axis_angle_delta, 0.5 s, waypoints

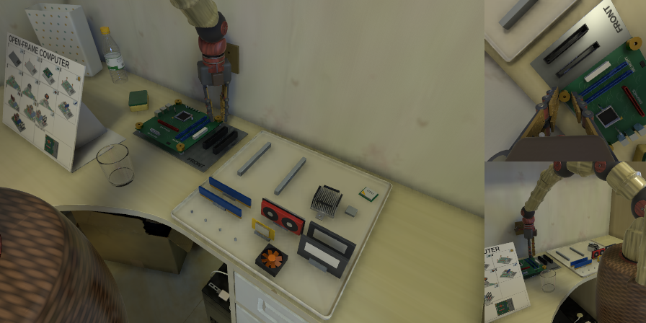R 758 -93 831, 0 0 -100, -57 82 0, 29. Base. Camera -2 -407 1379, 70 21 -68, 29 -96 0

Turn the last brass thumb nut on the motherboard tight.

position: -0.1 0.0 0.2; rotation: 0.01 0.00 1.00 56.6; gripper: 2.9
base: 0.0 0.0 0.0
